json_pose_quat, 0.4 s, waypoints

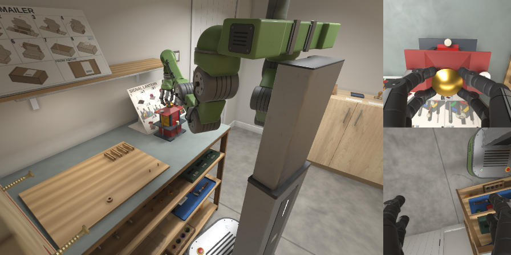R 164 -464 89, 0 0 -100, 0 100 0, 126, tips 18 -74 147, 18 74 147, -18 74 147, -18 -74 147. L 574 31 205, -1 0 -100, -26 97 0, 31, tips 19 24 146, 18 -24 146, -18 -24 146, -18 24 146. Base. Camera -325 650 635, 66 -58 -48, -65 -76 3
{"right": {"position": [0.164, -0.464, 0.089], "rotation": [0.002, 0.001, -1.000, 0.000], "gripper": 0.126, "thumb": [0.018, -0.074, 0.147], "index": [0.018, 0.074, 0.147], "middle": [-0.018, 0.074, 0.147], "ring": [-0.018, -0.074, 0.147]}, "left": {"position": [0.574, 0.031, 0.205], "rotation": [0.003, 0.129, -0.992, 0.000], "gripper": 0.031, "thumb": [0.019, 0.024, 0.146], "index": [0.018, -0.024, 0.146], "middle": [-0.018, -0.024, 0.146], "ring": [-0.018, 0.024, 0.146]}, "base": [0.000, 0.000, 0.000]}

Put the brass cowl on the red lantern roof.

{"right": {"rotation": [0.002, 0.001, -1.000, 0.001]}, "left": {"position": [0.574, 0.031, 0.206], "gripper": 0.030, "thumb": [0.019, 0.025, 0.147], "index": [0.018, -0.025, 0.146], "middle": [-0.018, -0.025, 0.146], "ring": [-0.018, 0.025, 0.146]}}
